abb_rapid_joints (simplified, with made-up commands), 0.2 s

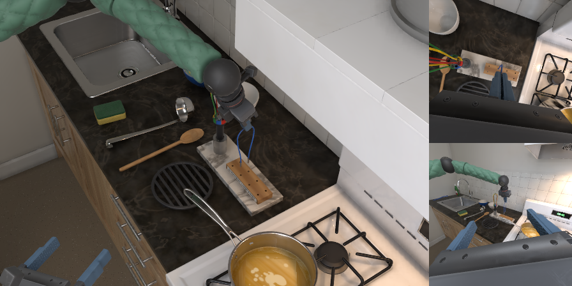R joints 26 46 10 126 -77 64 -34, 650 -322 401, 48 87 -10, 85 -44 28, 110. L joints 111 27 -116 78 -91 75 83, 992 171 224, 32 20 -93, 54 -84 0, 2. Torso joints 711. Camera 872 -853 1192, 3 70 -71, 100 -4 -1
T_ROB_R: MoveAbsJ [26.3,46.0,10.5,126.0,-77.3,64.2,-34.2], v10, fine, tool0;
T_ROB_R: g_MoveTo 110.0;
T_ROB_L: MoveAbsJ [110.9,26.8,-115.7,78.2,-90.8,74.6,83.1], v10, fine, tool0;
T_ROB_L: g_MoveTo 2.3;
Set_torso [711.0];

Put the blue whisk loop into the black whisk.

T_ROB_R: MoveAbsJ [26.4,46.0,10.4,126.0,-77.4,64.2,-34.2], v10, fine, tool0;
T_ROB_L: MoveAbsJ [113.4,26.9,-115.0,77.3,-89.0,79.3,87.2], v300, fine, tool0;
T_ROB_L: g_MoveTo 0.0;
